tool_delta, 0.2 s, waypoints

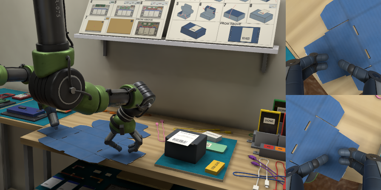R -43 472 1043, 10 97 24, 99 -10 0, 21, tips 0 -20 129, 12 18 130, -12 18 130. L -349 471 1248, 18 97 18, 38 10 -92, 21, tips 0 19 128, 12 -19 130, -12 -19 130. Base. Camera 1308, 1 24 97, 100 -5 0

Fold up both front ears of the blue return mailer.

R473470490512493534490t500505498i500497499m500497499 L473531490487493467496t500496498i500504498m500504498 B500500500
